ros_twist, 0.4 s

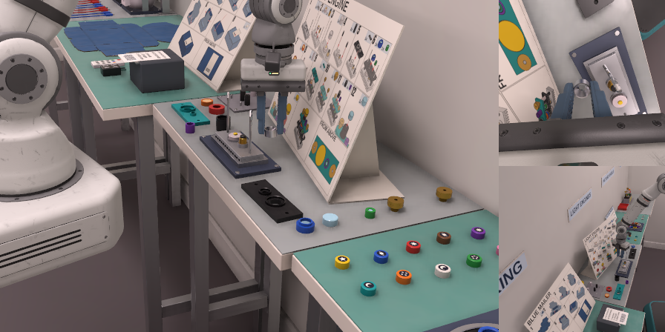R 497 -38 71, 0 -1 -100, -81 59 0, 23. Base. Camera -191 -827 481, 57 70 -42, 78 -62 2

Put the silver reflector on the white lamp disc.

twist: {linear: {x: -0.048, y: 0.153, z: -0.003}, angular: {x: 0.00, y: -0.01, z: 0.78}}
gripper: {position: 0.020}
cmd_vel: {linear: {x: 0.000, y: 0.000}, angular: {z: 0.000}}
